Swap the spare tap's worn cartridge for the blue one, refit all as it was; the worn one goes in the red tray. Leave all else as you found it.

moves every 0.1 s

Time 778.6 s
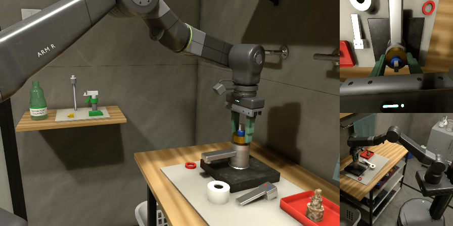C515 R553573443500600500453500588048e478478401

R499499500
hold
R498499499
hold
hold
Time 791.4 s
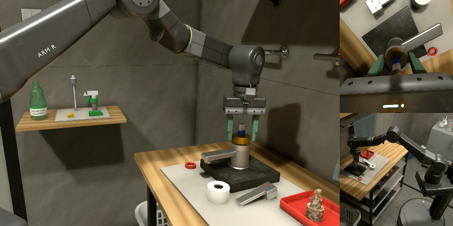C515 R553574443500600500400500492058e478479401

R499499500500445500500
R499499500500445500500
R498499499500445500500
R498499499500445500500
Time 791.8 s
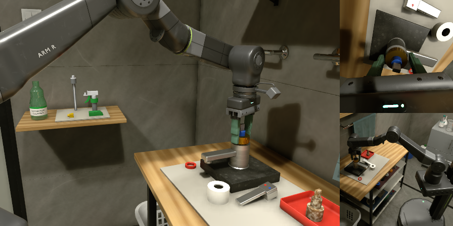C515 R553574443500600500439500421058e478479401

R499499500500446500500
R499499500500446500500
R499499500500445500500
R499498499500445500500
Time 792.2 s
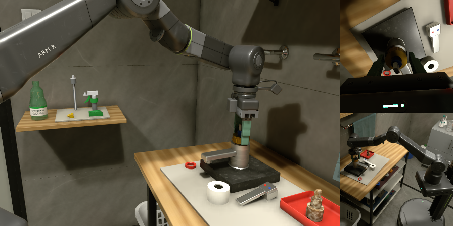C515 R553574443500600500507500400058e478479401

R499499499500446500500
R498499500500446500500
R498499500500445500500
R499499500500445500500
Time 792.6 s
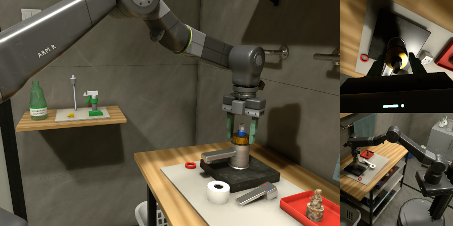C515 R552574443500600500584500446058e478479401

R499499499500445499500
R499499499500445499500
R498498500500446500500
R499498500500446500500
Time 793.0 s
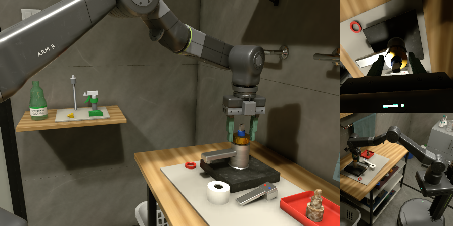C515 R553574443500600500599500517058e478478401

R499499500500445500500
R499499499500445500500
R499499499500446500500
R499499499500446500500
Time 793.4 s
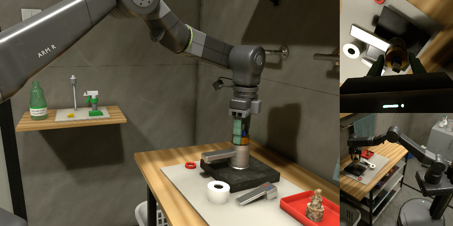C515 R553574443499600500546500589058e478479401

R498499500500445499500
R498499500500445499500
R499498500500447500500
R499499500500464500500
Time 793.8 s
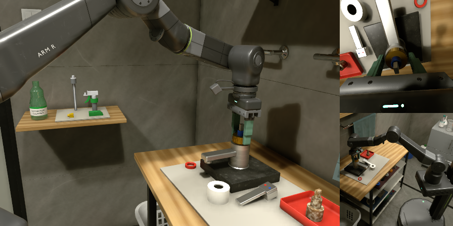C515 R553573443500600500465500594058e478479401

R499499499500486500500
hold
R499499499500500500460
R499499500500500500460
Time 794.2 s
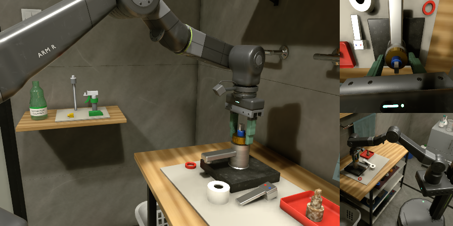C515 R553574443500600500454500589058e478479401

R498499500500500500460
R498499500500500500460
R498499499500502500490
R498499499500519500490
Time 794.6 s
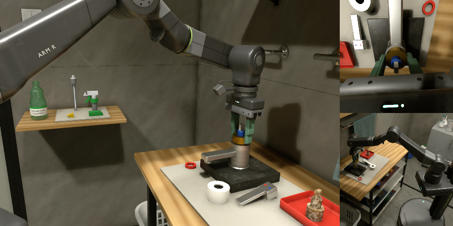C515 R553574443500600500455500589048e478479401

R498499499500541500490
R498499499500552500500
R498499499500555500500
R498499499500556500500
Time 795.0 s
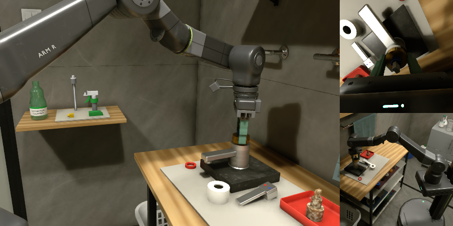C515 R553574443500600500523500597048e478479401

R498499499500556500500
R498499499500555500500
R498499500500555500500
R498499500500556500500
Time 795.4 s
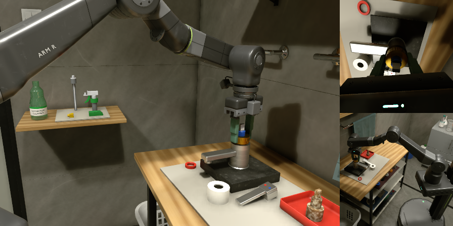C515 R553574443500600500587500548048e478479401

R498499500500556500500
R499499499500555500500
R499499499500554500500
R499499499500554500500
